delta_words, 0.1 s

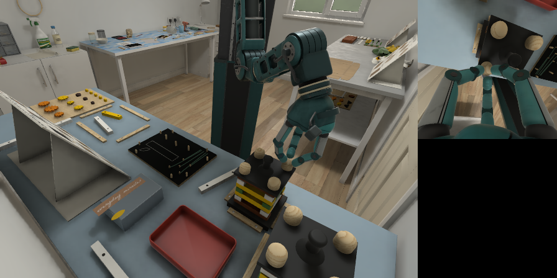R 208 332 397, -12 99 -1, -62 -7 78, 15, tips 0 -16 153, 14 8 152, -13 8 152. Base. Camera 501, 2 58 81, 100 -3 0

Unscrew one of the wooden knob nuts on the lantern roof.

R down 5 near 1 tipnear 2 cw 15 open 1t500500500i501501500m500500501 B500500500
